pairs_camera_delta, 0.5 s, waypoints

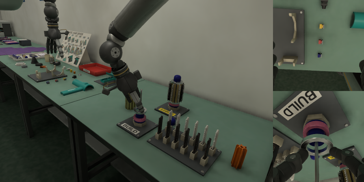R 10 57 698, 41 79 45, -26 -37 89, 32, tips 0 -25 145, 23 79 144, 0 25 146, -23 78 145. L -498 -237 1111, -4 93 37, 71 29 -64, 126, tips 0 76 145, 23 -74 147, 0 -74 147, -23 -74 147. Base. Camera 404, 4 -93 -38

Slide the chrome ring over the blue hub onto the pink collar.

R: position x=+2 y=+9 z=+4 rotation rx=+0.1 ry=-0.2 rz=+0.5 grip=-15 thumb thumb_x=+0 thumb_y=+11 thumb_z=-4 index index_x=+0 index_y=+0 index_z=+0 middle middle_x=+0 middle_y=-17 middle_z=-6 ring ring_x=+0 ring_y=+0 ring_z=+0 | L: position x=+0 y=+0 z=+0 rotation rx=+0.1 ry=+0.0 rz=+0.0 | base forward=+0 left=+0 turn_left=+0.0
